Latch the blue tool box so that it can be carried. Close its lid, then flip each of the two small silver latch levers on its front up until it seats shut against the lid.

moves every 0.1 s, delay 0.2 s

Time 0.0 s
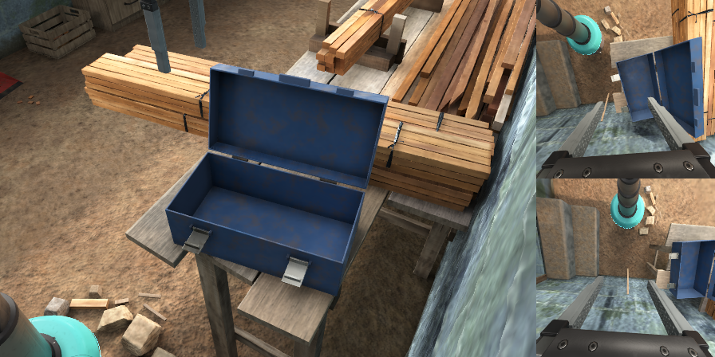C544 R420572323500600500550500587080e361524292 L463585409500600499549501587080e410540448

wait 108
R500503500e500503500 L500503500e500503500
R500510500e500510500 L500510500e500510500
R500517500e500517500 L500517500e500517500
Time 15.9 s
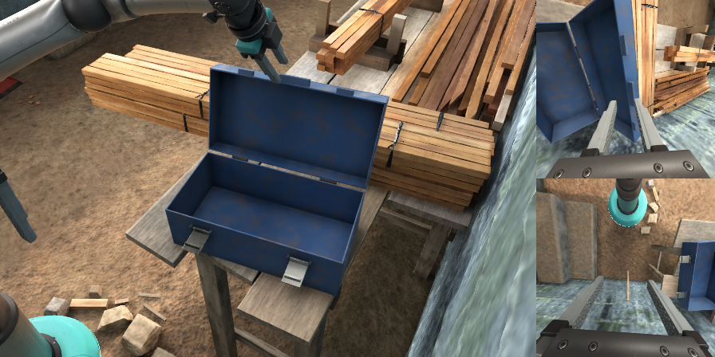C544 R420602323500600500550500587080e361554292 L503613447535584543533447578032e418575439

hold
hold
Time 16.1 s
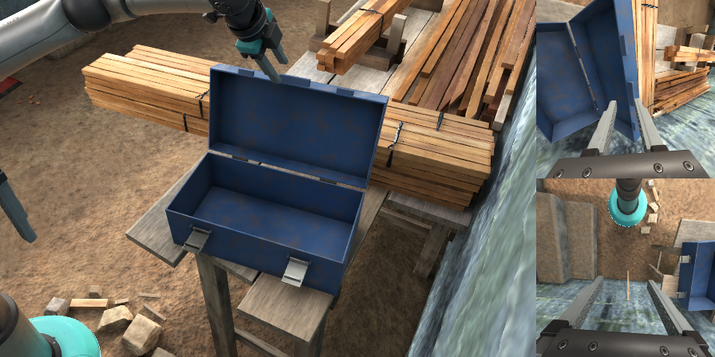C544 R420602323500600500550500587080e361554292 L503613447535584543533447578032e418575439

hold
hold
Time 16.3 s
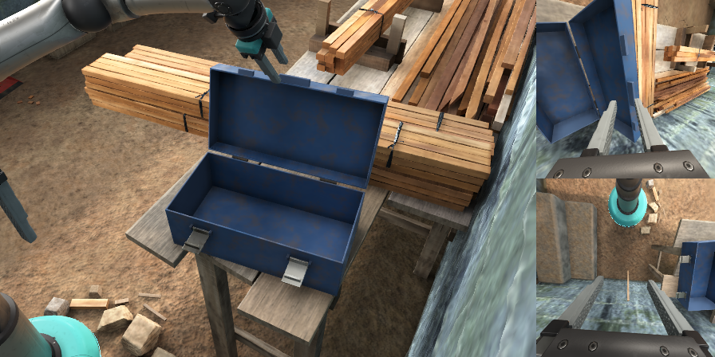C544 R420602323500600500550500587080e361554292 L503613447535584543533447578032e418575439

hold
hold
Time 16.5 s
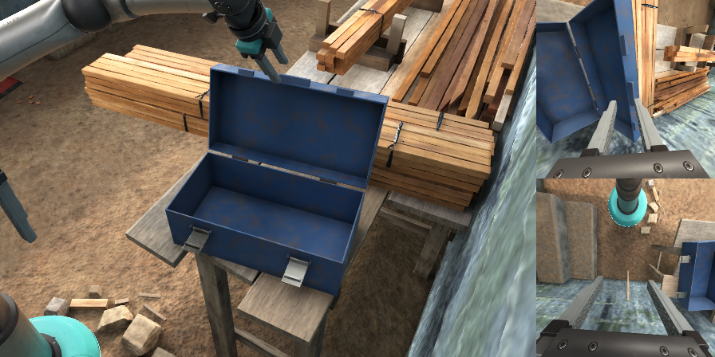C544 R420602323500600500550500587080e361554292 L503613447535584543533447578032e418575439

hold
hold
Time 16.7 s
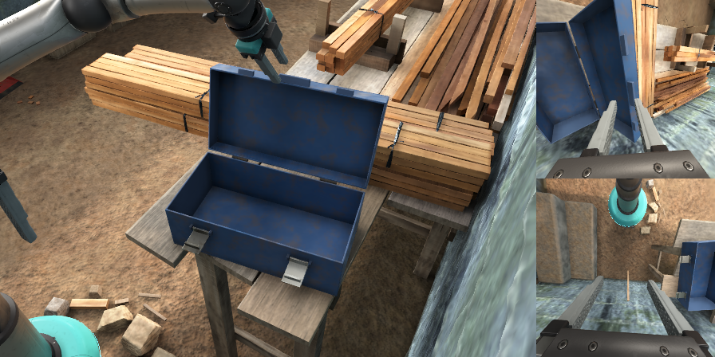C544 R420602323500600500550500587080e361554292 L503613447535584543533447578032e418575439

hold
hold
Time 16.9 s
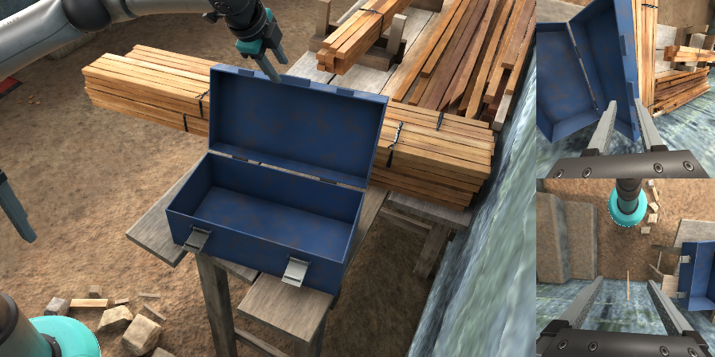C544 R420602323500600500550500587080e361554292 L503613447535584543533447578032e418575439

hold
hold
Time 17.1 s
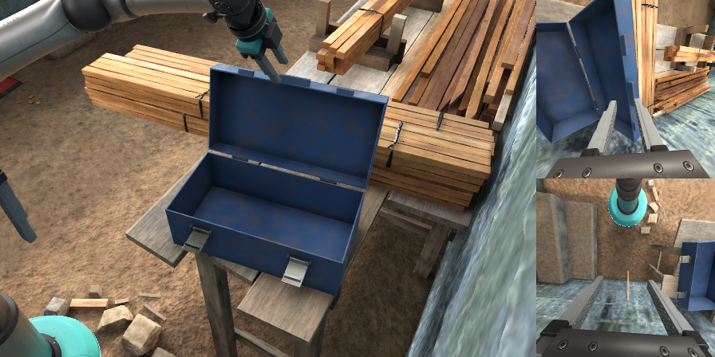C544 R420602323500600500550500587080e361554292 L503613447535584543533447578032e418575439

hold
hold
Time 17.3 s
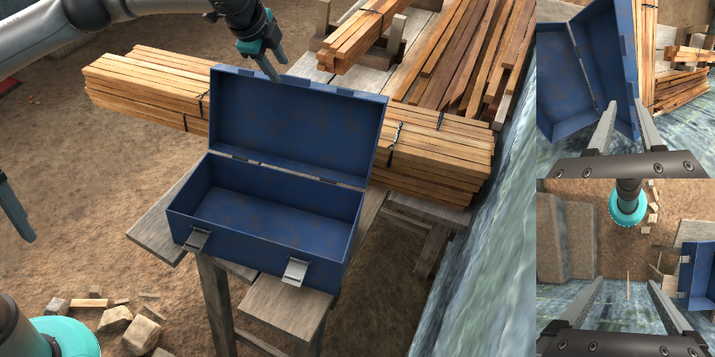C544 R420602323500600500550500587080e361554292 L503613447535584543533447578032e418575439

hold
hold
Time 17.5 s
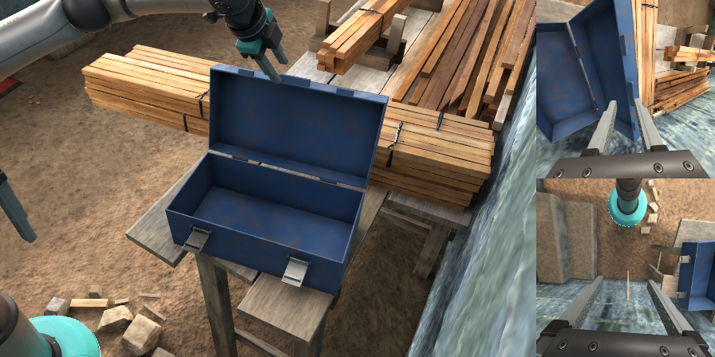C544 R420602323500600500550500587080e361554292 L503613447535584543533447578032e418575439

hold
hold
